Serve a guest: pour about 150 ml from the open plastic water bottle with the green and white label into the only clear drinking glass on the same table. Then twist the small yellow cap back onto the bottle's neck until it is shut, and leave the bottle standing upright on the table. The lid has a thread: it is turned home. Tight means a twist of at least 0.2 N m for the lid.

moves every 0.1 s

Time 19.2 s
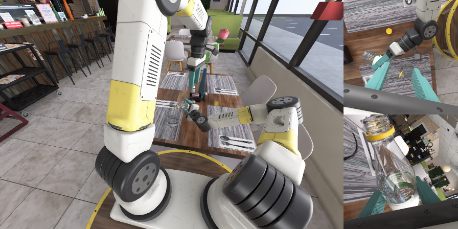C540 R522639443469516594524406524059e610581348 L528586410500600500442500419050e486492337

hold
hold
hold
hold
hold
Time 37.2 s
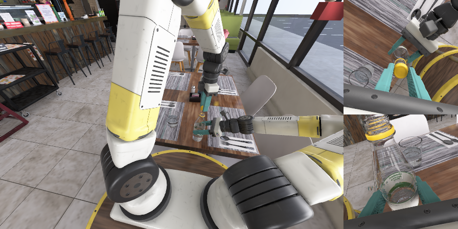C542 R532647380418547534538500592059e638569302 L539607377500600500513500401030e493491318

L499501499
L498506500
L498511500
L498513500
L498512499
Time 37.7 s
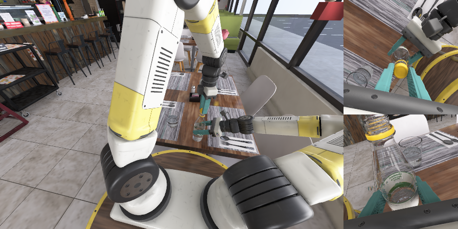C542 R532647380418547534538500592059e638569302 L538612377499600500513500401030e495492319

L499507499
hold
hold
hold
hold
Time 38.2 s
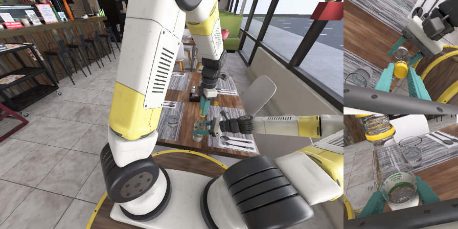C542 R532647380418547534538500592059e638569302 L538613377500600500513500401030e496493320

hold
hold
hold
hold
hold
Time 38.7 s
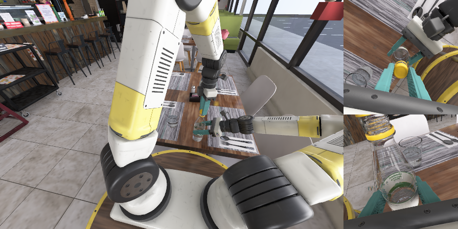C542 R532647380418547534538500592059e638569302 L538613377500600500513500401030e496493320

hold
hold
L498500499
L498501499
L499502499
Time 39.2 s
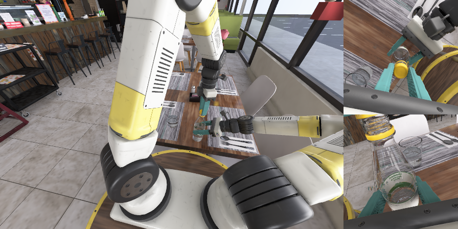C542 R532647380418547534538500592059e638569302 L538613377500600500513500401030e496493320

L499502499
L499502499
L499502499
L499502499
L499503499
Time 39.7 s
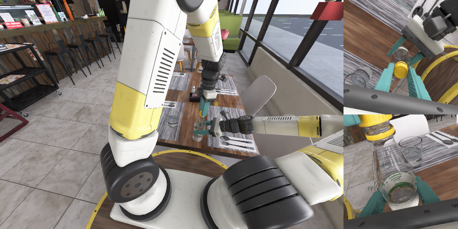C542 R532647380418547534538500592059e638569302 L538615377500600500513500401030e496493321

L499503499
L499502499
hold
hold
hold
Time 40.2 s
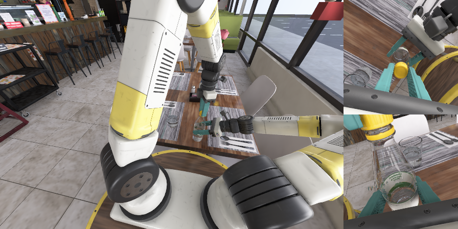C542 R532648380418547534538500592059e638569302 L538615377500600500513500401030e497493321

hold
hold
hold
hold
hold
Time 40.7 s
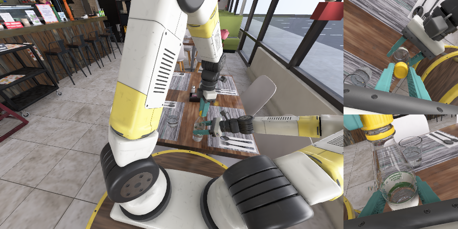C542 R532648380418547534538500592059e638569302 L538615377500600500513500401030e497494321

hold
hold
L498501499500508500500
L498501499500517500500
L499502499500526500500
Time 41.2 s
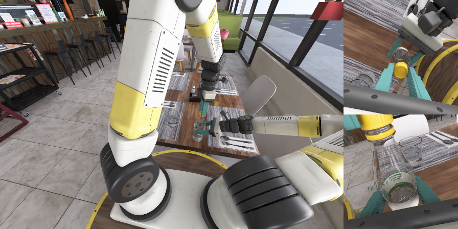C542 R532648380418547534538500592059e638569302 L538615377500600500496500400030e496493322

L499502499500533500500
L499502499500538500500
L498502500500541500500
L498502500500543499500
L499502500500544499500
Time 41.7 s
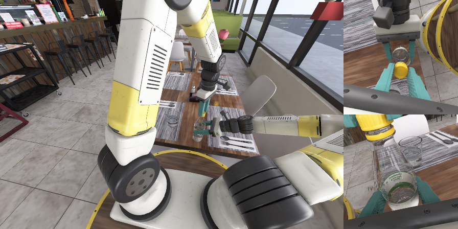C542 R532648380418547534538500592059e638569302 L538616377500600500429500430030e492494325

L499502500500543500500
L499502500500543500500e491503512
L499502500500544499500
L499502500500544499500
L500502500500543500500
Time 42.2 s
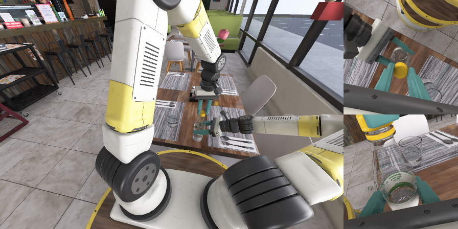C540 R533643383419547535540500592059e638564304 L539611381500600500400500506030e486490334

L500502500500543500500
L499502500500544499500
L499502500500544499500
L500502499500543499500
L500502499500543499500
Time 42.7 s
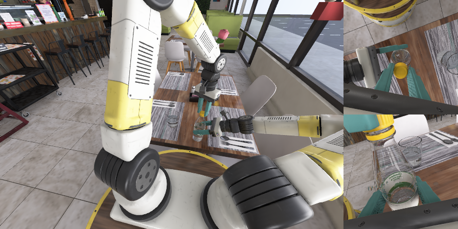C540 R533643383419547535540500592059e638564304 L539611381499600500436500577030e482491338

L500502499500544499500
L500502499500544499500
L500502499500543499500
L499502499500543499500
L499502499500544499500
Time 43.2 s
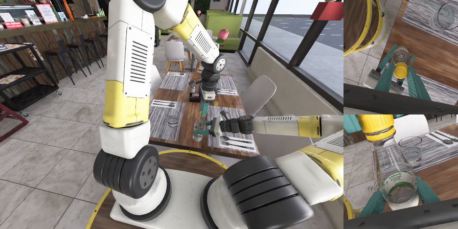C540 R533643383419547535540500592059e638564303 L539611381500600500513500599030e478493342

L500502499500544500500
L500502499500544500500
L499502498500543499500
L499502499500543499500
L499502499500543500500
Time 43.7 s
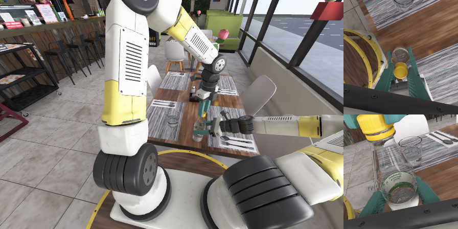C540 R533643383419547536540500592059e638564303 L539611381500600500582500558030e474495346

L499502499500539500500
L499502498500535499500
L499502498500530499500
R499500500500499500500 L499502499500526500500e493509512
L499502499500523500500e493508511
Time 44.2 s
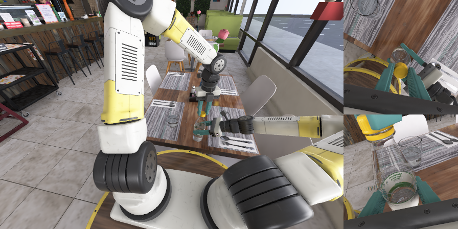C540 R533643383419547536541500591059e638564303 L539611381500600501600500506030e470498351

L499502499500519500500
L498501498499513500500
L498501498
hold
hold
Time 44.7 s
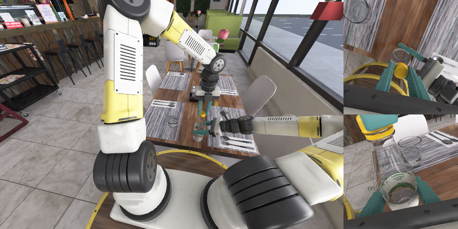C540 R533643383419547536541500591059e638564303 L539611381500600500600500492030e468499352

hold
hold
hold
hold
hold
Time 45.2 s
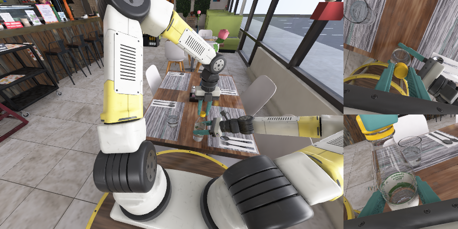C540 R533643383419547536540500591059e638564303 L539611381500600500600500492030e468499352

hold
hold
hold
hold
hold
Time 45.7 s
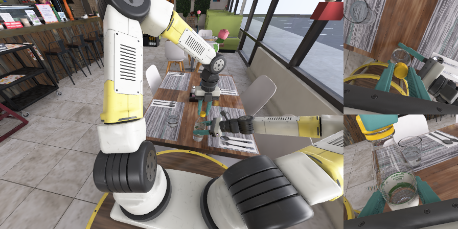C540 R533643383419547536540500591059e638564303 L539611381500600500600500492030e468499352

hold
hold
hold
hold
hold
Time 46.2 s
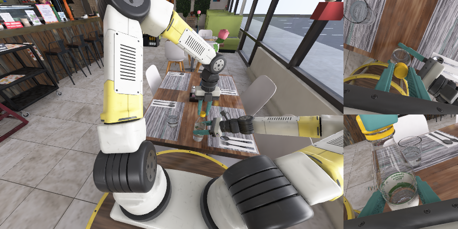C540 R533643383419547536540500591059e638564303 L539611381500600500600500492030e468499352

hold
L498501499500501500500
hold
hold
hold
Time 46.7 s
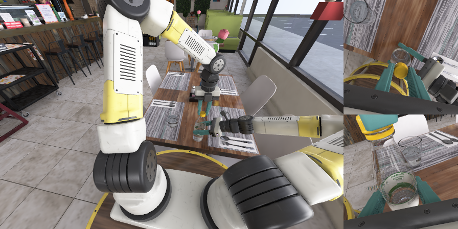C540 R533643383419547536540500592059e638564303 L539611381500600500600500492030e468499352

hold
hold
hold
hold
hold
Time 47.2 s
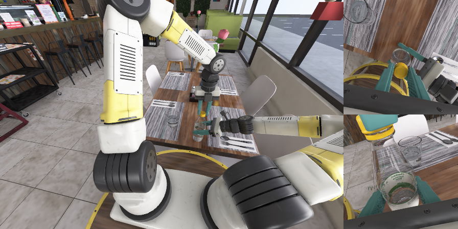C540 R533643383419547536540500592059e638564303 L539611381500600500600500492030e468499352

hold
hold
hold
hold
hold
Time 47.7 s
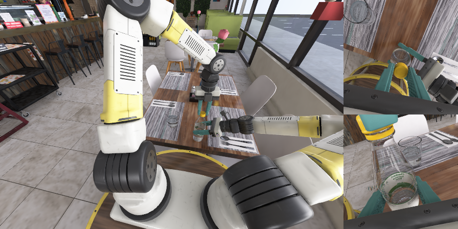C540 R533643383419547536540500592059e638564303 L539611381500600500600500492030e468499352

hold
hold
hold
hold
hold
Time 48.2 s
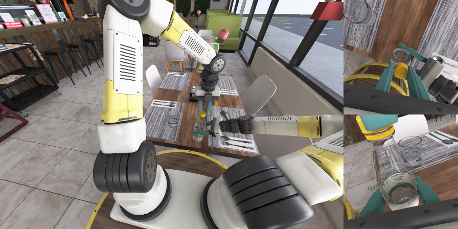C540 R533643383419547536540500592059e638564303 L539611381500600500600500492030e468499352

hold
hold
hold
hold
hold
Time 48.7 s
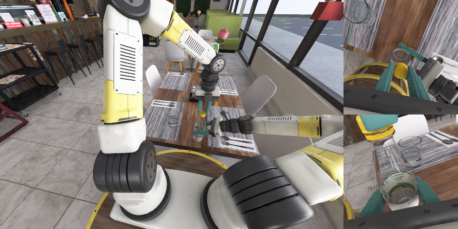C540 R533643383419547536540500592059e638564303 L539611381500600500600500492030e468499352

hold
hold
hold
hold
hold
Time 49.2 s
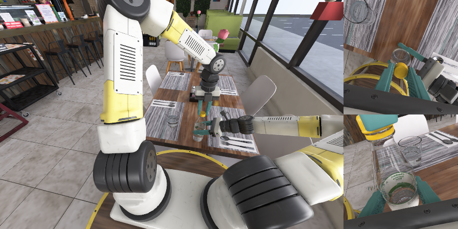C540 R533643383419547536540500592059e638564303 L539611381500600500600500492030e468499352

hold
hold
hold
hold
hold
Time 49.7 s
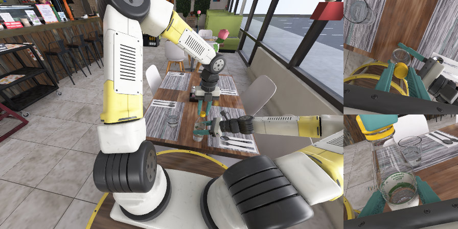C540 R533643383419547536540500592059e638564303 L539611381500600500600500492030e468499352

hold
hold
hold
hold
hold
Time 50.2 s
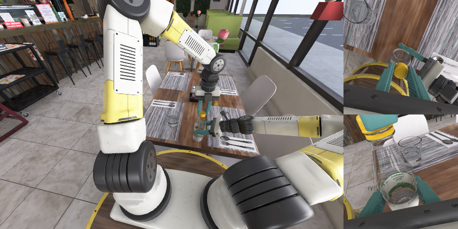C540 R533643383419547536540500592059e638564303 L539611381500600500600500492030e468499352

hold
hold
hold
hold
hold
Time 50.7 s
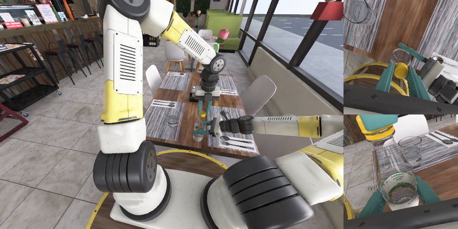C540 R533643383419547536540500592059e638564303 L539611381500600500600500492030e468499352

hold
hold
hold
hold
hold
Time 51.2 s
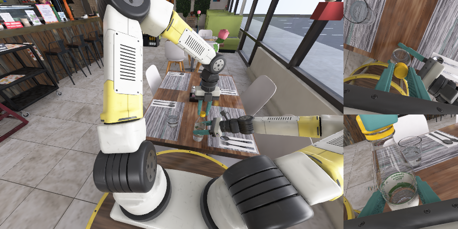C540 R533643383419547536540500592059e638564303 L539611381500600500600500492030e468499352

hold
hold
hold
hold
hold
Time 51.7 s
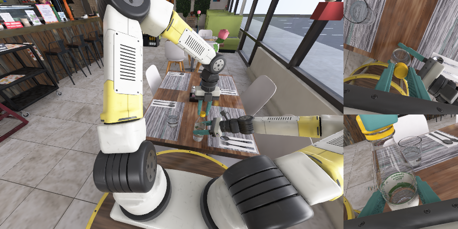C540 R533643383419547536540500592059e638564303 L539611381500600500600500492030e468499352

hold
hold
hold
hold
hold
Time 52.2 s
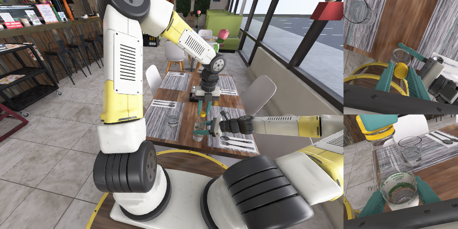C540 R533643383419547536540500592059e638564303 L539611381500600500600500492030e468499352

hold
hold
hold
hold
hold
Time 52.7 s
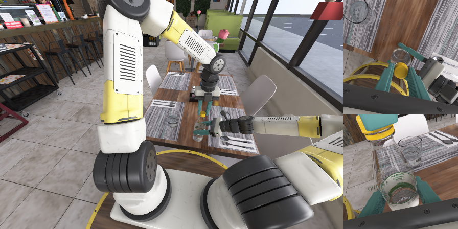C540 R533643383419547536540500592059e638564303 L539611381500600500600500492030e468499352

hold
hold
hold
hold
hold
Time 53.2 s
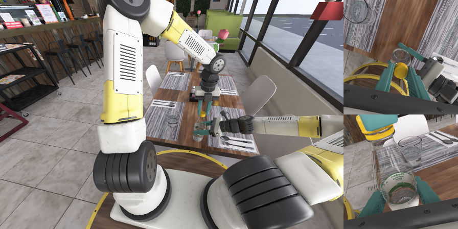C540 R533643383419547536540500592059e638564303 L539611381500600500600500492030e468499352

hold
hold
hold
hold
hold
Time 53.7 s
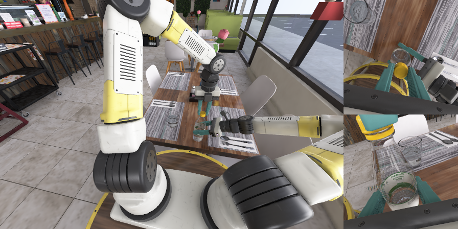C540 R533643383419547536540500592059e638564303 L539611381500600500600500492030e468499352

hold
hold
hold
hold
hold
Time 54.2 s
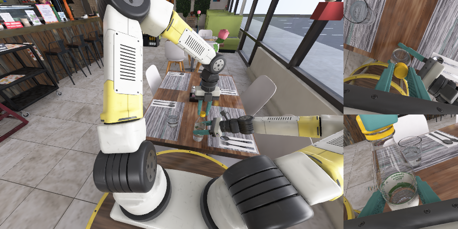C540 R533643383419547536540500592059e638564303 L539611381500600500600500492030e468499352

hold
hold
hold
hold
hold
